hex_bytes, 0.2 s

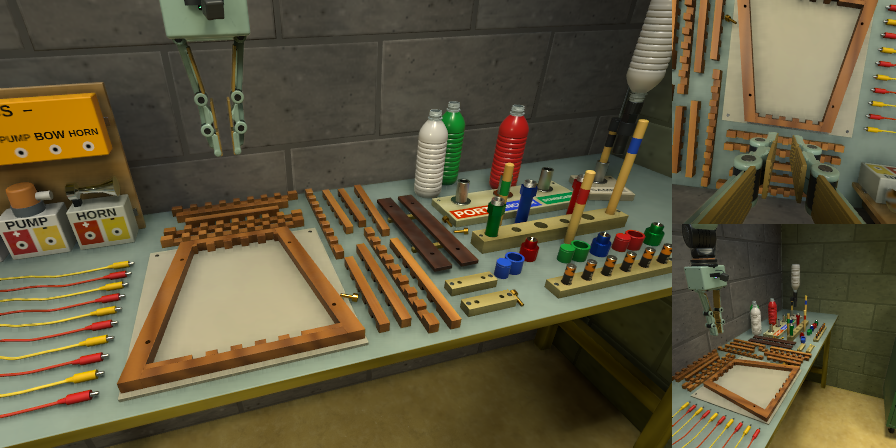R -194 215 669, 0 100 -2, -96 0 -27, 19. Base. Camera 429, -1 50 87, 100 2 0

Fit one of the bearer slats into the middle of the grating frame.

70A863A1B800800800E4D800800800
